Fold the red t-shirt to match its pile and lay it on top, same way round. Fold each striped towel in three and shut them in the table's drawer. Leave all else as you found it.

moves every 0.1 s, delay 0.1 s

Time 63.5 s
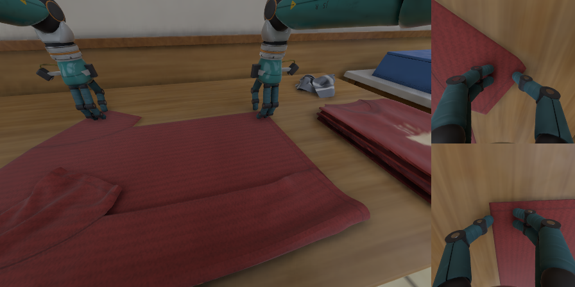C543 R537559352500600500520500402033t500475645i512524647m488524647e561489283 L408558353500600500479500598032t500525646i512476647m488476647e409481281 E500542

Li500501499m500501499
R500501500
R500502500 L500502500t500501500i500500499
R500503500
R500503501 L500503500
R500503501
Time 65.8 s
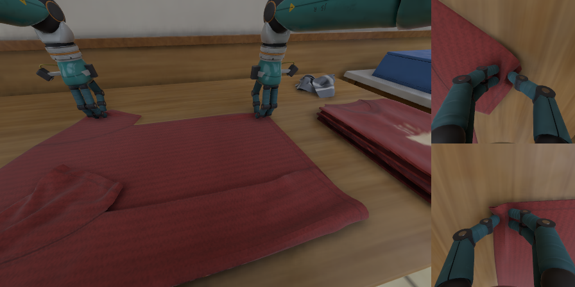C543 R537560352500600500520500402013t500486645i512516646m488516646e561489283 L408558353500600500480500598014t500516645i512486647m488486647e409481281 E500542

Rt500505500i500495500m500495500 Lt500496500i500505500m500505500
Rt500505500i500495500m500495500 Lt500496500i500505500m500505500
Rt500505500i500495500m500495500 Lt500496500i500505500m500506500
Rt500506500i500495500m500495500 Lt500496500i500505500m500506500
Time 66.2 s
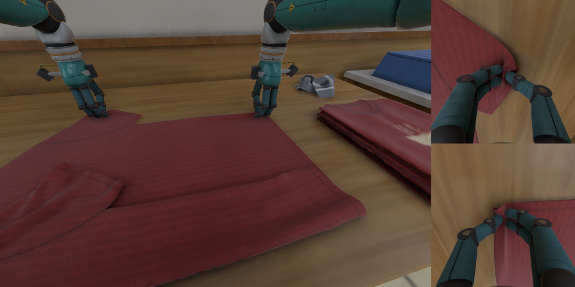C543 R538560352500600500520500402003t500491646i512512646m488511647e560489283 L408558353500600500479500598004t500512645i512490647m488491647e409481281 E500542

Rt500506500i500495500m500495500 Lt500496501i500505500m500506500
Rt500506499i500495500m500495500 Lt500496501i500505500m500506500
R500503500t500502499i500494500m500499500 Lt500495500i500506500
R500503500i500493499 Lt500494497i500505498m500506497
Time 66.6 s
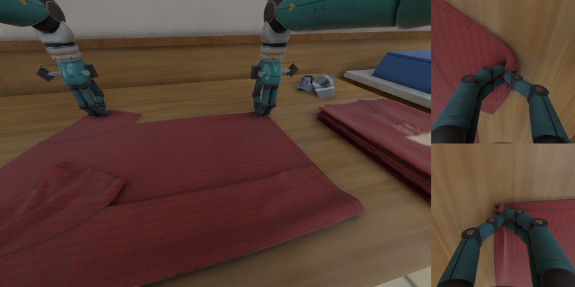C543 R537559352500600500520500402000t500494647i512508647m488509647e560489283 L408558353500600500479500598000t500509646i512494647m488495648e409481281 E500542

Rt500505498i500497499m500497499 L500504500500500501500t500483491i500513493m500515492
Rt500516493i500491496m500490496 Lt500474485i500521489m500522488
Rt500525486i500484491m500482492 L499502501t500471482i500522487m500524486
R500502501t500530480i500478488m500477488 Li500522488m500524487
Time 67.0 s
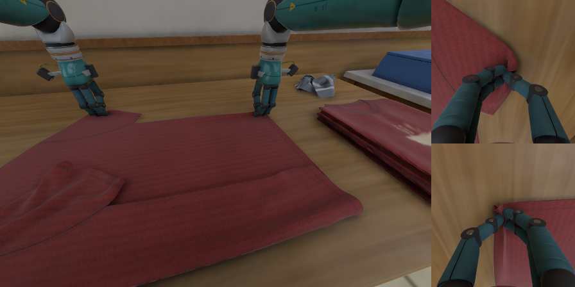C543 R537559352500600500520500402000t500494647i512507647m488508647e561489283 L408558353499600501480499598000t500508646i512497647m488496647e408481281 E500542

L500503500t500472483
Rt500529481
R500502500 L499502500
R500503500
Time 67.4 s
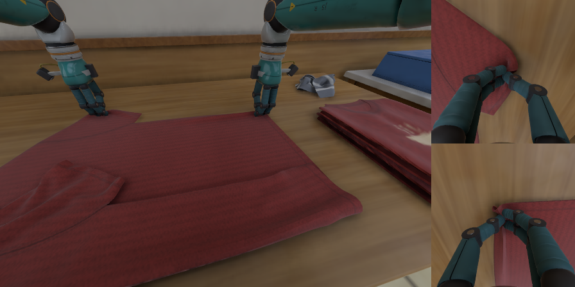C543 R537559352500600500520500402000t500496646i512506647m488507646e561489283 L408558353499600501480499598000t500507646i512497647m488496647e408481281 E500542

L500503500
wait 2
R500501500 L500499499
R500499500 L500494498
R500496499 L499489498
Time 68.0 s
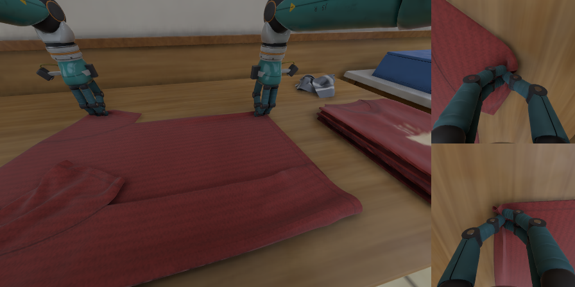C543 R537559352500600500520500402000t500496646i512506647m488507646e561489283 L408557353499600501480499598000t500507646i512497647m488496647e408481280 E500542

R500494498 L500485498499500499500
R501493498 L501483496
R501493498 L501483496
R500493497 L500484495
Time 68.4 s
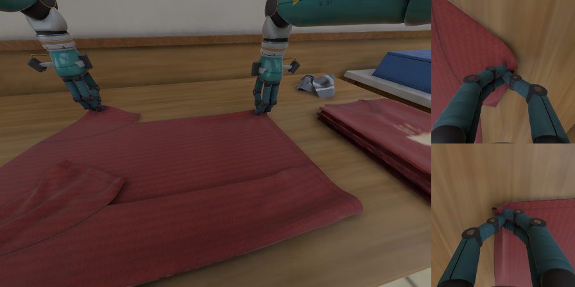C543 R538557352500600500520500402000t500496646i512506647m488507646e563489283 L408551352500600500479500598000t500507646i512498646m488496647e404477279 E500542

R500494497 L501486495
R501495498 L501489495
R501497498 L501491496
R500499499
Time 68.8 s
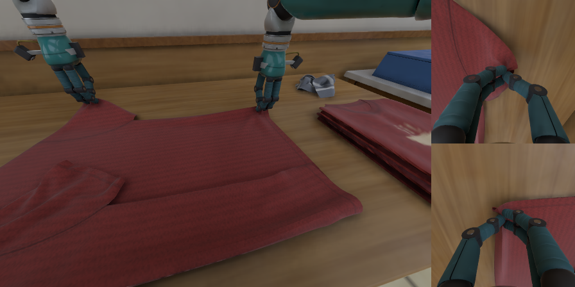C543 R538554351500600500520500402000t500496646i512506647m488507646e566488283 L408545350500600500479500598000t500507646i512498646m488496647e399473277 E500542

hold
L500501500
hold
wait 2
R500501499
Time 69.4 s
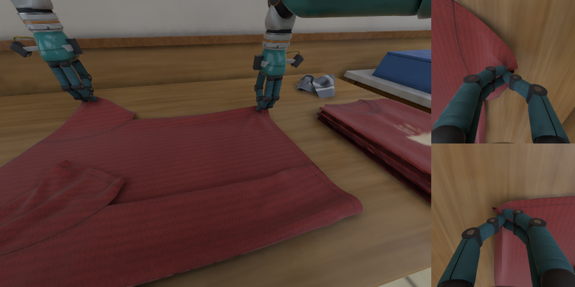C543 R538553351500600500520500402000t500496646i512506647m488507646e567488283 L408544350500600500479500598000t500507646i512498646m488496647e398472277 E500542

L500501500
hold
L500501500
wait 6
Le499508499
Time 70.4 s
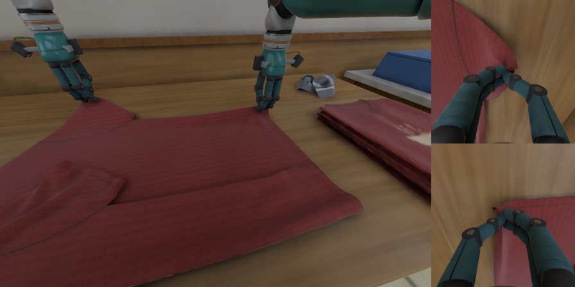C543 R538553350500600500520500402000t500496646i512506647m488507646e567488283 L408544350500600500479500598000t500507646i512498646m488496647e398472277 E500542

Le499513498
Le500513498
Le501512498
Le502513498
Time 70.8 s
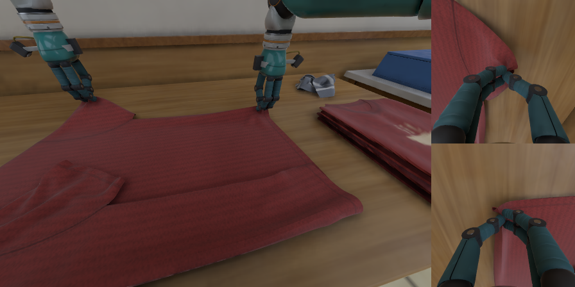C543 R538553350500600500520500402000t500496646i512506647m488507646e567488283 L408544349500600500479501598000t500507646i512498646m488496647e398476276 E500542

Le502512498
R501499499 L500496499501500500500
R501497498 L501492496
R501495498501500501500 L501487493501500501500
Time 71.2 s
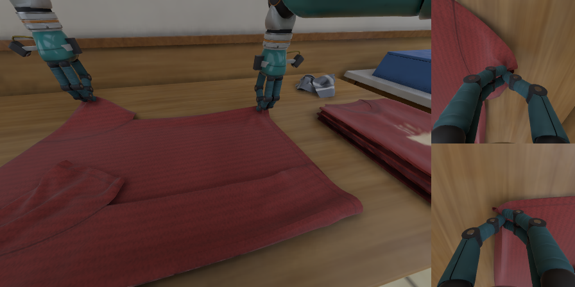C543 R538553350500600500520500402000t500496646i512506647m488507646e567488283 L408543349500600500480500598000t500507646i512498646m488496647e398480275 E500542

R501494497 L502487490
R501494496502500500500 L502486489501500500500
R501493496502500500500 L502485488
R501493496501500501500 L502484486501500500500
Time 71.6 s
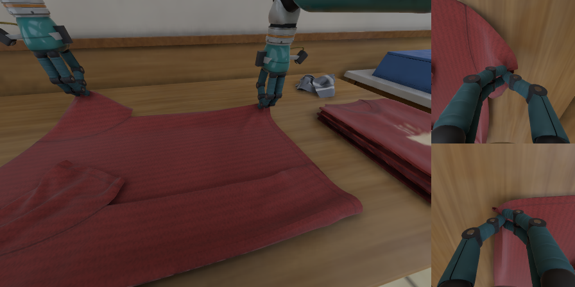C543 R538550349500600502520502402000t500496646i512506647m488507646e571489282 L409537345500600502479498598000t500507646i512498646m488496647e392478272 E500542

R502493495501500501500 L504483485501501500500
R502493494502500501500 L504483483501501500500e485497487
R502493493502500501500 L504483481501500500500
R502493492502500501500 L504484478501500500500
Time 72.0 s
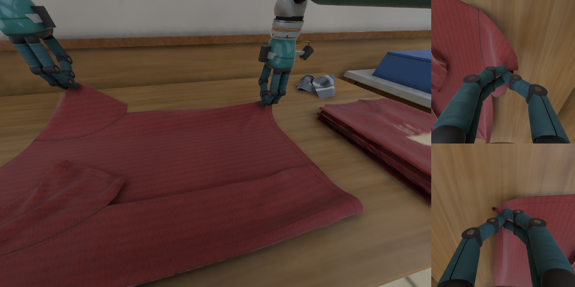C543 R539547347499600505520505402000t500496646i512506647m488507646e577489281 L411530338499600504480496598000t500507646i512498646m488496647e385476267 E500542

R502494491503500501500 L505484476501500500500
R502494490503500501500 L506485474501500501500
R503495488503500501500 L506487472501500501500
R503496487503500501500 L506491470501500500500
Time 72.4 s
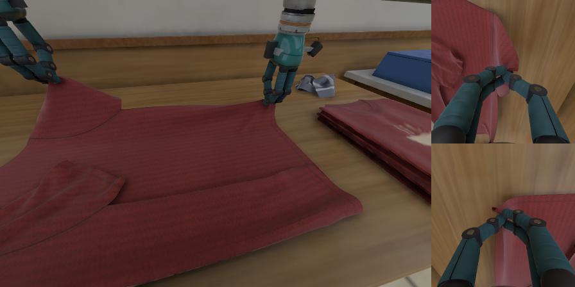C543 R539544343497600510520510403000t500496646i512506647m488507646e583490278 L413523328498600506480493598000t500507646i512498646m488496647e378473260 E500542

R503497487503500501500 L506492469502500500500
R503498487503500501500 L507494467
R503499487503500501500 L508496466501500500500
R504499487503500501500 L507498466501500500500
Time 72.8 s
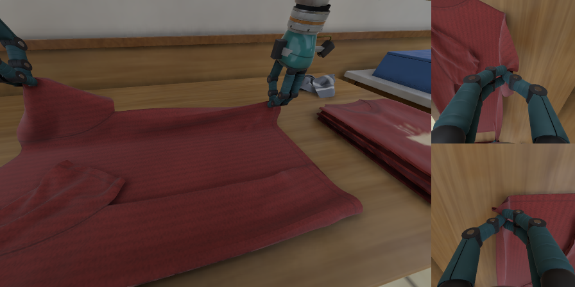C543 R541543338496599515520515403000t500496646i512506647m488507646e591492274 L416520314498600509480491598000t500507646i512498646m488497647e371470251 E500542

R504499486504500501500 L507500466501500500500
R503501486504500501500 L507503466501500500500
R503503486503500501500 L507507467501500500500
R503504487503500501500 L507510468502500500500
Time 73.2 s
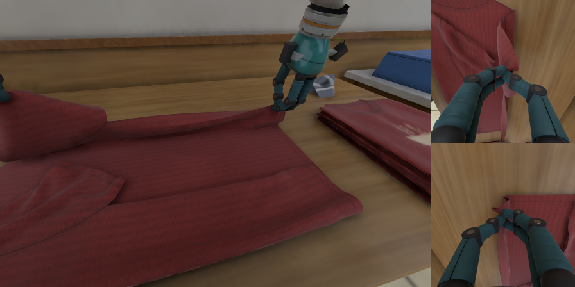C543 R542543332495598521520521404000t500496646i512506647m488507646e597494270 L418521299497599512480488597000t500507646i512498646m488497647e366467242 E500542

R503504487503500501500 L507512469
R503505488503500500500 L506514471501500500500
R503506489503500500500 L505515473501500500500
R502507489502500501500 L505518475501500500500
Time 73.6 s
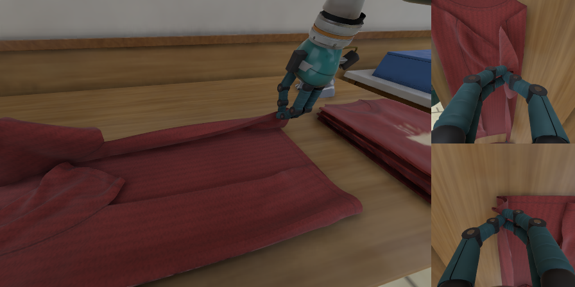C543 R543545327495597525520526405000t500496646i512506647m488507646e602496266 L421526286497599515480485597000t500507646i512498646m488497647e362464235 E500542

R502507490502500501500 L505519477501500500500
R502506492502500501500 L505518480501500500500
R501506493 L504517485501501500500e499516494
R501506495502500500500 L505515489501502500500e500545491
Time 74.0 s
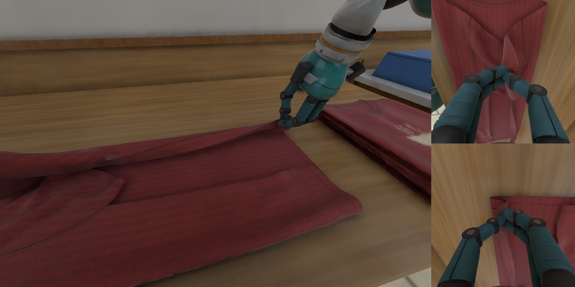C543 R544548323493596529519529406000t500496646i512506647m488507646e606498262 L423534277497599517480483597000t500507646i512498646m488497647e361465231 E500542

R501506496 L506513492501502500500e507582485
R501504497501500500500 L501511494501500500500e520604477
R501502497 L498509495e536604475
R501505496501500501500 L497510493499498501500e543586478
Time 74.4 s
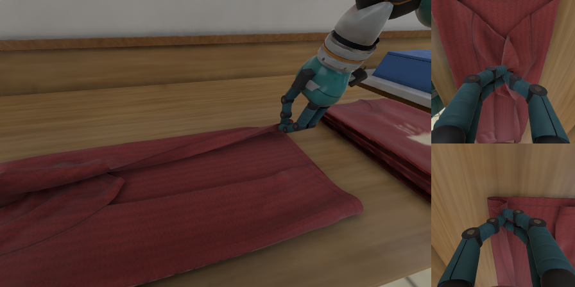C543 R544550321493595530519531407000t500496646i512506647m488507646e607499260 L424539273498598518482482597000t500507646i512498646m488497647e364495224 E500542

R501505497502500501500 L499506495499498501500e528545489
R501506496 L500503498e511515498
R500504498
hold
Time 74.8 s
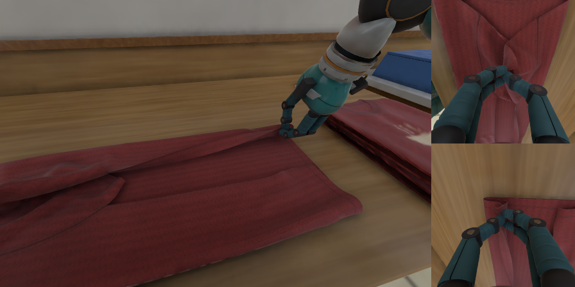C543 R544552319493595532519533407000t500496646i512506647m488507646e608500258 L424542272497599516480483597000t500507646i512498646m488496647e375518218 E500542

R500500500
hold
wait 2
L500499500
hold
